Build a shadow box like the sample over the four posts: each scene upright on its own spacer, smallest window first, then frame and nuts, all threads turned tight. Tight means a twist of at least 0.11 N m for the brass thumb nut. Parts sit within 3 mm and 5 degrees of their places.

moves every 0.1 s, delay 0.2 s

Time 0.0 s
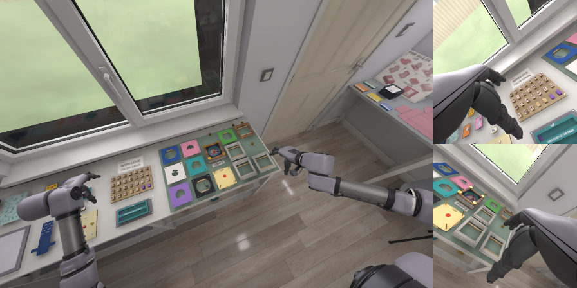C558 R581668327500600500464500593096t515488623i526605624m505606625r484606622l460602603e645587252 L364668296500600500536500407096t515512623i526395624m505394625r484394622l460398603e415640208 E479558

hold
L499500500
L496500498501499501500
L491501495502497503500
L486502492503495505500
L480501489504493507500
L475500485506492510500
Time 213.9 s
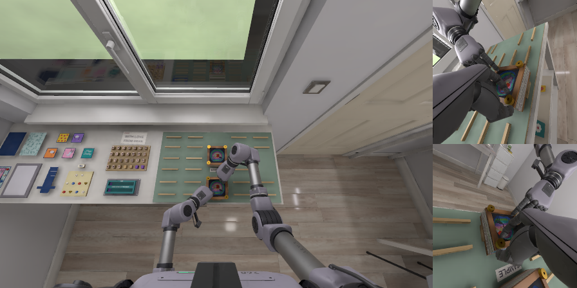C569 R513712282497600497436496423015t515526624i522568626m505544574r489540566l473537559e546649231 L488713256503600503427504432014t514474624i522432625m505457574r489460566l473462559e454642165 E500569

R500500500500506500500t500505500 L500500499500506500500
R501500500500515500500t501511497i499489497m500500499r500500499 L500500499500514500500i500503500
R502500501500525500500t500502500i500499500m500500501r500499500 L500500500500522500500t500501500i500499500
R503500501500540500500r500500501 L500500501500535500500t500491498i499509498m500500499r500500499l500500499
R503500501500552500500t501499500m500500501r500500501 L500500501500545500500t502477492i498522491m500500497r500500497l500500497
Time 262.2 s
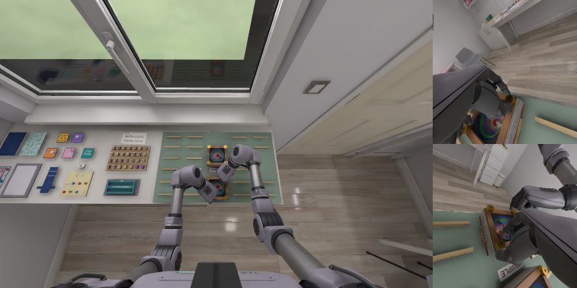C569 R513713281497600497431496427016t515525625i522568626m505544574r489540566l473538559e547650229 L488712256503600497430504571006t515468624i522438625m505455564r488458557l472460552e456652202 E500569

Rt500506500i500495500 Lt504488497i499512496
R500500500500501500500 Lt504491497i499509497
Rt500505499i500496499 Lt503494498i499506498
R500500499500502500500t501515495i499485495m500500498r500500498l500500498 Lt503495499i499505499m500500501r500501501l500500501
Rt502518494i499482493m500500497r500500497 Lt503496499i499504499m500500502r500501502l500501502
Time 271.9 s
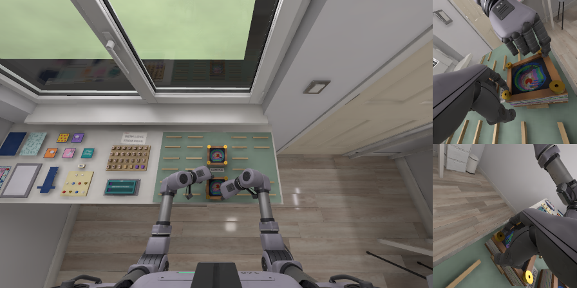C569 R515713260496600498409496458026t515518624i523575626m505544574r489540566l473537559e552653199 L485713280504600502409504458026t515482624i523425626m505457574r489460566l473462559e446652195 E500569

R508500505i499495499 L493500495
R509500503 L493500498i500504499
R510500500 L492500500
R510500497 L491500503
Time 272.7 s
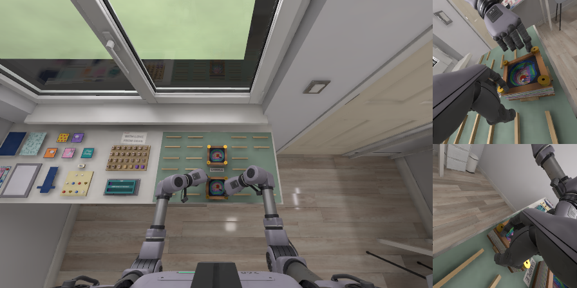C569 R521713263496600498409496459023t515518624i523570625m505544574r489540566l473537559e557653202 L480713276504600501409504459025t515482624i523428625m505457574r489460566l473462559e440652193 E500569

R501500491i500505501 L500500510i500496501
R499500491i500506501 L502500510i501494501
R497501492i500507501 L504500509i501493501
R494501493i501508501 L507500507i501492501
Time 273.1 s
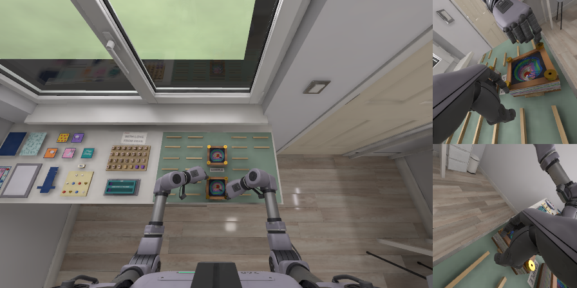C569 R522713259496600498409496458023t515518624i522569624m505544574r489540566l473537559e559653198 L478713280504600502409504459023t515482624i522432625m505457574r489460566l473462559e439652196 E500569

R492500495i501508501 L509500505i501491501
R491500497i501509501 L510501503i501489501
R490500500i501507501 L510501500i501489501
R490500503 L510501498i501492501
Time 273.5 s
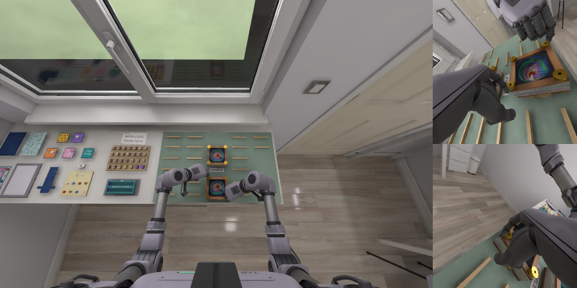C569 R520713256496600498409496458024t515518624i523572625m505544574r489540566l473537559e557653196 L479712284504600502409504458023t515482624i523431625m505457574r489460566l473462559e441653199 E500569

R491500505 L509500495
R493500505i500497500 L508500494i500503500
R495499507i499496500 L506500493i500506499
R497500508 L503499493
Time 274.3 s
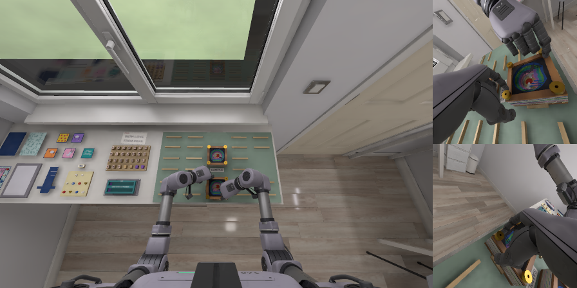C569 R515713260496600498409496458027t515518624i523577626m505544574r489540566l473537559e552653199 L485713280504600502409504458027t515482624i523424626m505457574r489460566l473462559e446652195 E500569

R507500505i499495500 L493500496
R509500503 L492500497
R510500500i499494500 L491500500i500504499
R510500497 L490500502i500505499
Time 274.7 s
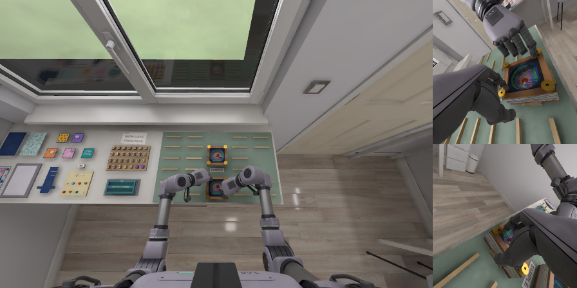C569 R517713263496600498409496458027t515518624i523577626m505544574r489540566l473537559e554653202 L483713277504600502409504458027t515482624i523423626m505457574r489460566l473462559e444652192 E500569

R509501494i500497499 L491500505
R507501493i500501499 L492500509
R505501493i500503500 L493500512i500503500
R503500492i500505501 L496500512i500499500
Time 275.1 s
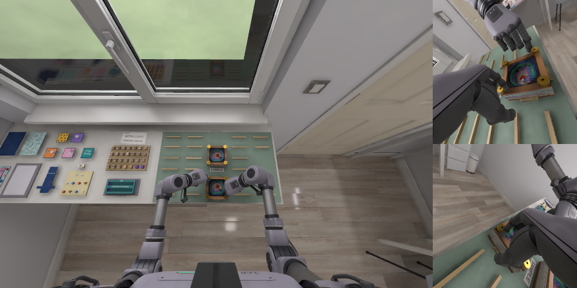C569 R521713263496600498409496459023t515518624i522569625m505544574r489540566l473537559e557653202 L480713276504600501409504459026t515482624i523426625m505457574r489460566l473462559e440652192 E500569

R501500491i500505501 L499500510i500497500
R498500491i500505501 L502500510i501495501
R496500492i500506501 L504500508i501494501
R494500493i500507501 L506500507i501492501
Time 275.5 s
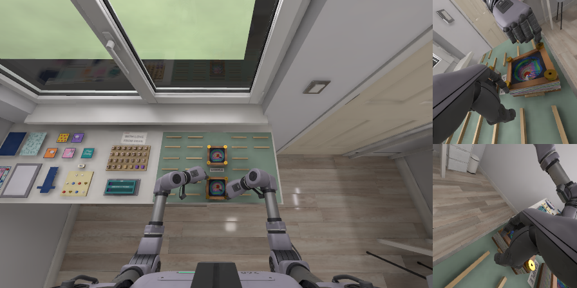C569 R522713259496600498409496458023t515518624i523570625m505544574r489540566l473537559e559653198 L478713280504600502409504459023t515482624i522431624m505457574r489460566l473462559e439652196 E500569

R492500495i501508501 L508500505i501491501
R490500497i501508501 L509500503i501490501
R490500500i500507500 L510501499i501491501
R491500503 L510501497i501493501
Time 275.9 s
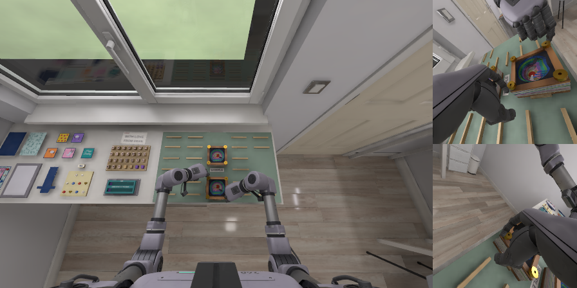C569 R520713256496600498409496458025t515518624i523573625m505544574r489540566l473537559e557653196 L479712284504600502409504458024t515482624i523430625m505457574r489460566l473462559e441653199 E500569

R492500505i500501500 L509501495i500497501
R493500505i500497500 L507500494i500502500
R495500505i499495500 L505500495i500505499
hold
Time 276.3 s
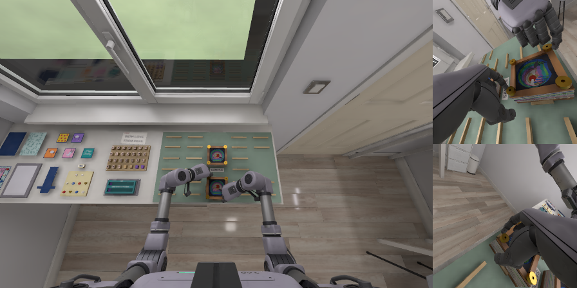C569 R517713257496600498409496458028t515518624i523580626m505544574r489540566l473537559e554653196 L483713283504600502409504458029t515482624i523420626m505457574r489460566l473462559e444653198 E500569

Li500503500
Ri500497500
Li500502500
Ri499496500 Li500503500
R500500501
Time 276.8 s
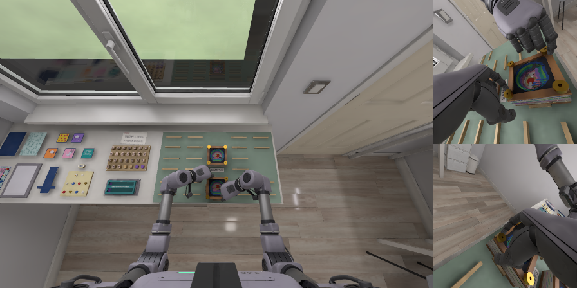C569 R515713258496600498409496458027t515518624i523577626m505544574r489540566l473537559e553653197 L485713282504600502409504458027t515482624i523424626m505457574r489460566l473462559e445653197 E500569

R499500504 L500500496
R499500508i499495499 L501500493
R501500509 L500500491i500503499
R503500509 L498500492i500503499
R506500507 L495500493
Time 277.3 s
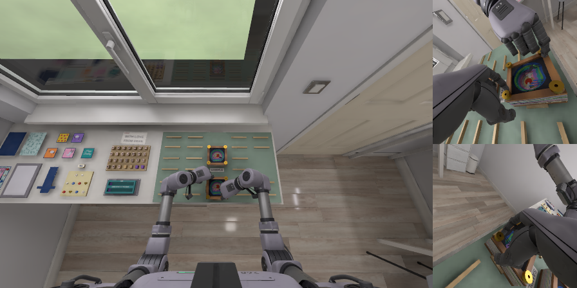C569 R515713260496600498409496458026t515518624i523575626m505544574r489540566l473537559e552653199 L485713280504600502409504458026t515482624i523425626m505457574r489460566l473462559e446653195 E500569

R508500506 L492500494i500503500
R509500503 L491500496i500503500
R510500500 L491500499
R510500497 L491500502i500506499
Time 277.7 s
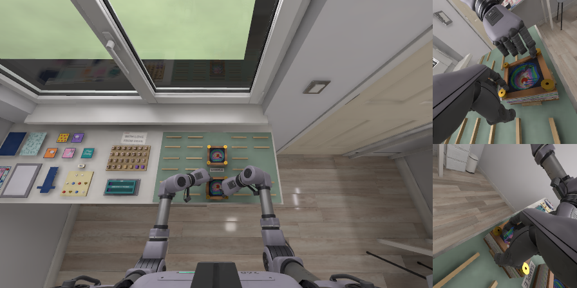C569 R517713263496600498409496458026t515518624i523575626m505544574r489540566l473537559e554653202 L483713277504600502409504458027t515482624i523423626m505457574r489460566l473462559e444652192 E500569

R510501494 L491500505
R510501490i499496499 L492500509
R506501491 L493500512i500503500
R503500491i500502500 L496500512i500499501
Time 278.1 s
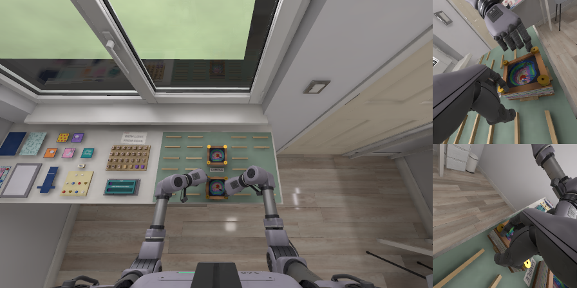C569 R521713263496600498409496459024t515518624i523570625m505544574r489540566l473537559e557653202 L479713277504600501409504459024t515482624i523429625m505457574r489460566l473462559e440652192 E500569

R501500491i500504501 L499500510i500497501
R499500491i500505501 L502500510i501495501
R496500492 L504500509i501494501
R494500493i500506501 L507500506i501492501
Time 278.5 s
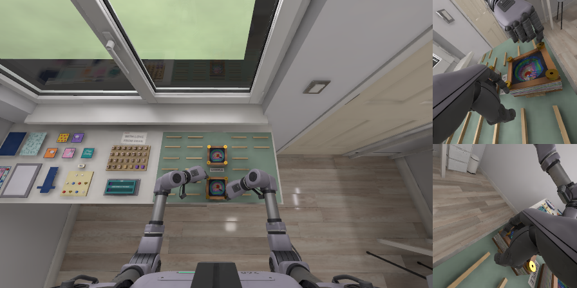C569 R522713259496600498409496458023t515518624i523570625m505544574r489540566l473537559e559653198 L478713281504600502409504458023t515482624i522432625m505457574r489460566l473462559e439652196 E500569

R491500495i501507501 L508500504i501491501
R490500498i501508501 L510500502i501490501
R490500500i501508501 L511501499i501490501
R491500504 L510501496i501492500
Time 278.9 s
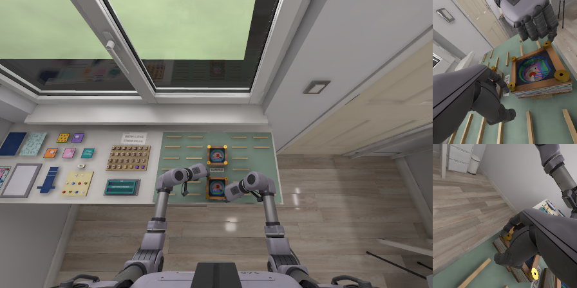C569 R520713256496600498409496458024t515518624i523572625m505544574r489540566l473537559e557653195 L480713284504600502409504458024t515482624i523429625m505457574r489460566l473462559e441653199 E500569

R491500506 L508500494i500497500
R493500507i500498500 L506499493i500503500
R496500508i500496500 L505500492i500505500
R498500509 L502500491
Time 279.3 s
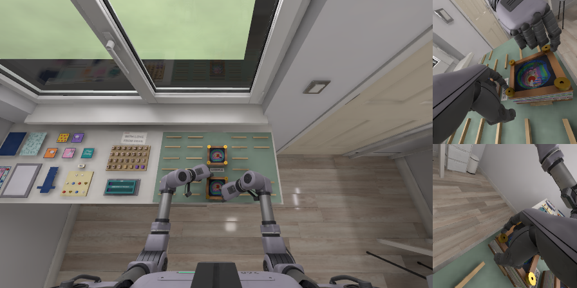C569 R516713258496600498409496458028t515518624i523579626m505544574r489540566l473537559e553653196 L484713282504600502409504458028t515482624i523420626m505457574r489460566l473462559e444653198 E500569

R500500509i499496499 L500500491
R503500509 L497500492i500502500
R506500508i499495499 L495500493i500503500
R508500506 L493500495
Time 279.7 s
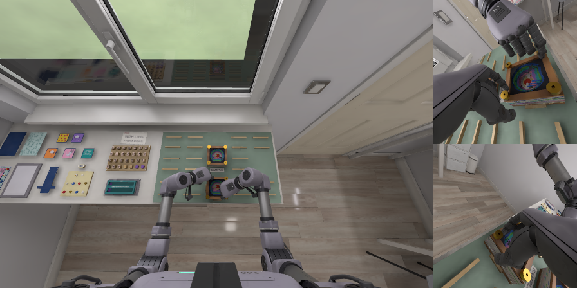C569 R515713261496600498409496458027t515518624i523577626m505544574r489540566l473537559e552653200 L485713279504600502409504458027t515482624i523423626m505457574r489460566l473462559e446652194 E500569

R509500503 L492501497i500503499
R510500500i499495499 L491501499i500504499
R510500498 L490500502i500505499
R509500494i500497500 L491500505
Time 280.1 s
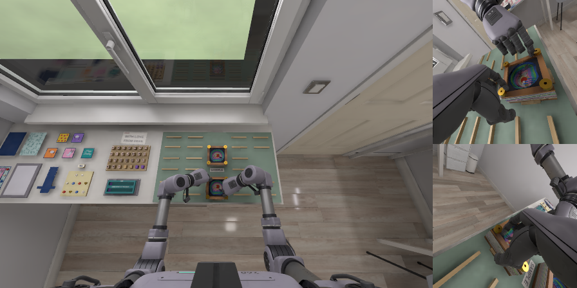C569 R518713264496600498409496458026t515518624i523574625m505544574r489540566l473537559e555653202 L482713276504600502409504458027t515482624i523423626m505457574r489460566l473462559e443652192 E500569

R507500493i500500501 L492499509i500504500
R505501492i500502501 L494499511i500502500
R503501492i500503501 L496499511
R501500491i500504500 L499500510i500497501
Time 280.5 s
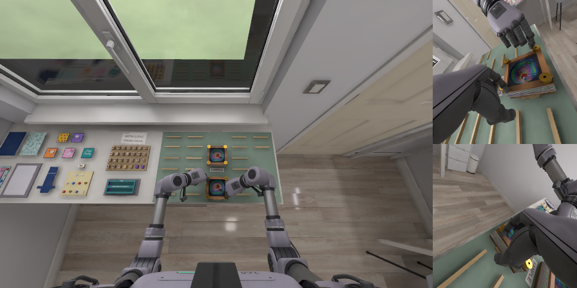C569 R522713262496600498409496458024t515518624i523570625m505544574r489540566l473537559e558653201 L478713278504600502409504459024t515482624i523430625m505457574r489460566l473462559e440652193 E500569

R498500491i500505500 L502500510i500496501
R496500491i500506500 L505501508i501494501
R494500493i501508501 L507500506i501493501
R491500495i501509501 L508500504i501492501
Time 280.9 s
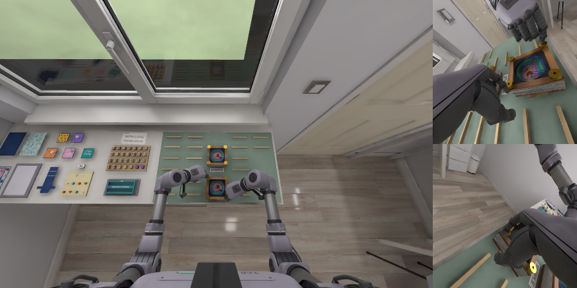C569 R522713258496600498409496458023t515518624i522569625m505544574r489540566l473537559e559653197 L478713282504600502409504458023t515482624i522431625m505457574r489460566l473462559e439653197 E500569

R490500498i501509501 L510500502i501490501
R490500501 L510501498
R490500504 L511501497i501493500
R487500503i500500501 L513500496
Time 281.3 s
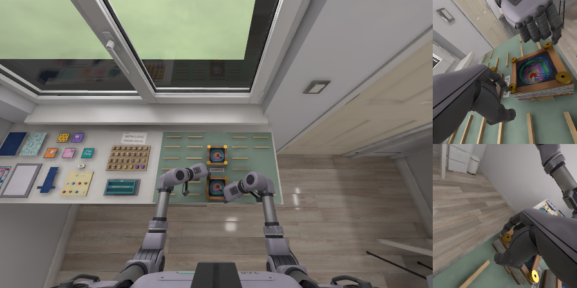C569 R519713256496600498409496458027t515518624i523578626m505544574r489540566l473537559e556652195 L481712284504600502409504458026t515482624i523425626m505457574r489460566l473462559e442653199 E500569

R485499501i500497500 L515499498i500502500
R489499500i499496500 L511500499i500504500
R495500500 L506500500i500504500
Ri500498500 Li500503500
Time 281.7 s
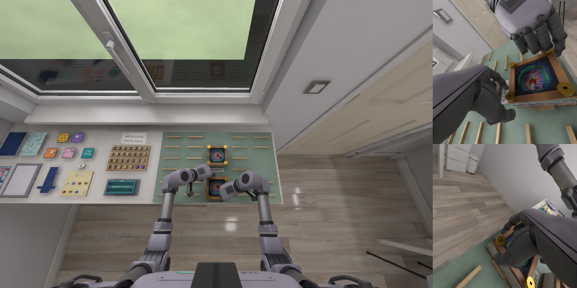C569 R513713257496600498409496458027t515518624i523578626m505544574r489540566l473537559e551652196 L487713283504600502409504458028t515482624i523422626m505457574r489460566l473462559e447653198 E500569

R499500500
hold
hold
R501500498500498500500t500501500i500497500 L500500499500498500500t500499500i500502500
R501500496500495500500t500505500i499494500 L501501497500495500500t500496500i500506500
